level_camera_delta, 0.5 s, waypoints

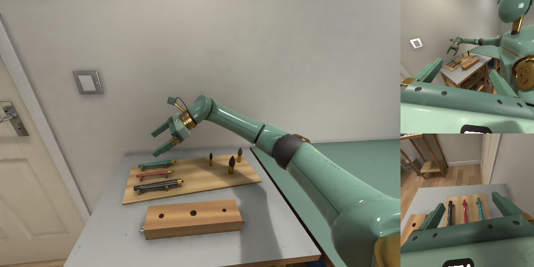R -154 288 493, -82 53 -19, -26 -7 96, 110. L -380 89 -151, 62 9 78, 72 35 -60, 110. Base. Head -38 27. Camera 1255, 0 46 89, 100 0 0

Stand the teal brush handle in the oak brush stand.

R505510535506509486500 L501501499500500500500 B500500501 E505501
